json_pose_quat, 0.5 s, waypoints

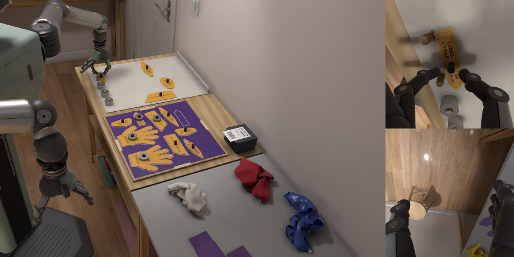R 491 -300 339, 0 0 -100, 50 87 0, 126, tips 0 -75 145, 23 74 147, 0 74 147, -23 74 147. L -35 786 47, -4 -2 -100, 89 46 -4, 28, tips 0 24 145, 23 -103 129, 0 -22 146, -23 -103 129. Base. Camera 973 -829 1197, -20 75 -63, 94 33 10
{"right": {"position": [0.491, -0.300, 0.339], "rotation": [0.002, -0.258, -0.966, 0.001], "gripper": 0.126, "thumb": [0.000, -0.075, 0.145], "index": [0.023, 0.074, 0.147], "middle": [0.000, 0.074, 0.147], "ring": [-0.023, 0.074, 0.147]}, "left": {"position": [-0.035, 0.786, 0.047], "rotation": [0.012, -0.520, -0.854, 0.017], "gripper": 0.028, "thumb": [0.000, 0.024, 0.145], "index": [0.023, -0.103, 0.129], "middle": [0.000, -0.022, 0.146], "ring": [-0.023, -0.103, 0.129]}, "base": [0.000, 0.000, 0.000]}

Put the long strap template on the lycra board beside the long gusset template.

{"right": {"position": [0.491, -0.301, 0.340], "rotation": [0.004, -0.258, -0.966, 0.000]}, "left": {"position": [-0.035, 0.786, 0.031], "rotation": [0.009, -0.520, -0.854, 0.020], "gripper": 0.014, "thumb": [0.000, 0.016, 0.145], "middle": [0.000, -0.015, 0.146]}}
